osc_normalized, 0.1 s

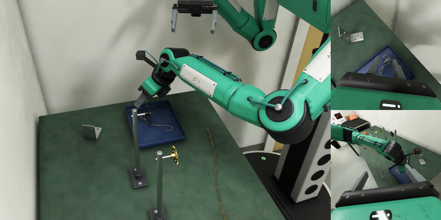R 399 -129 1113, 41 78 -47, 87 -49 -5, 110. L 579 -97 896, 40 -33 -85, -78 -62 -12, 39. Camera 811 765 1583, -26 -73 -63, -94 33 1

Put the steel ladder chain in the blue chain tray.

[0.000, 0.000, 0.000, 0.000, 0.000, 0.000, -1.00, -0.009, 0.008, 0.132, 0.000, 0.000, 0.000, 0.15]
